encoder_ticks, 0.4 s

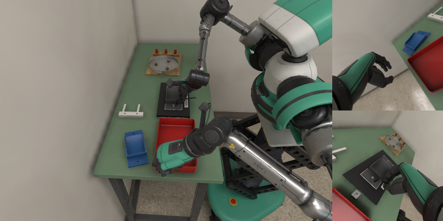R joints 132 12 -118 108 101 -100 161, 426 -65 93, 4 -3 -100, 24 -97 4, 0, tips 15 39 124, 24 54 126, 7 54 126, -10 43 56, -22 41 51. L joints 50 89 -24 125 77 -74 37, 464 332 168, 0 1 -100, -100 1 0, 21, tips 15 -29 124, 24 -65 125, 6 -64 125, -10 -40 66, -22 -39 60. Torso joints 210. Base. Camera 448 622 695, 6 -70 -71, -100 -7 -2
3545,2180,707,3277,3202,913,3879,0,15,39,124,24,54,126,7,54,126,-10,43,56,-22,41,51,2617,3065,1775,3473,2929,1208,2465,21,15,-29,124,24,-65,125,6,-64,125,-10,-40,66,-22,-39,60,210,0,0,2048

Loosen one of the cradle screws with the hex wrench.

3525,2177,688,3242,3191,906,3829,0,16,55,118,22,47,123,6,45,122,-10,43,56,-22,41,51,2617,3063,1775,3472,2928,1208,2464,21,15,-29,124,24,-64,125,6,-65,125,-10,-40,66,-22,-39,60,210,0,0,2048
